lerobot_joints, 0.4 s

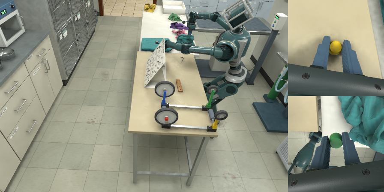R joints 101 35 -85 93 -81 100 15, 477 -144 1002, 1 0 -100, 70 -71 0, 22. L joints 85 15 -107 53 -129 51 74, 735 165 837, 69 17 -71, 23 -97 0, 22. Torso joints 328. Base. Camera -105 1838 1882, 36 -66 -66, -86 -51 4
{"right_j1.pos": 100.8, "right_j2.pos": 34.6, "right_j3.pos": -85.4, "right_j4.pos": 93.4, "right_j5.pos": -80.6, "right_j6.pos": 100.0, "right_j7.pos": 15.4, "right_grip.pos": 20, "left_j1.pos": 85.0, "left_j2.pos": 15.0, "left_j3.pos": -106.8, "left_j4.pos": 53.1, "left_j5.pos": -128.5, "left_j6.pos": 50.7, "left_j7.pos": 74.4, "left_grip.pos": 20, "t1.pos": 327.9, "forward.pos": 0.0, "left.pos": 0.0, "turn_left.pos": 0.0}

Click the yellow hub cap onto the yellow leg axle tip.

{"right_j1.pos": 99.9, "right_j2.pos": 38.2, "right_j3.pos": -83.3, "right_j4.pos": 98.5, "right_j5.pos": -81.8, "right_j6.pos": 95.1, "right_j7.pos": 14.9, "right_grip.pos": 1, "left_j1.pos": 88.4, "left_j2.pos": 16.6, "left_j3.pos": -105.4, "left_j4.pos": 56.3, "left_j5.pos": -126.5, "left_j6.pos": 53.9, "left_j7.pos": 72.4, "left_grip.pos": 1, "t1.pos": 328.0, "forward.pos": 0.1, "left.pos": 0.2, "turn_left.pos": 0.0}
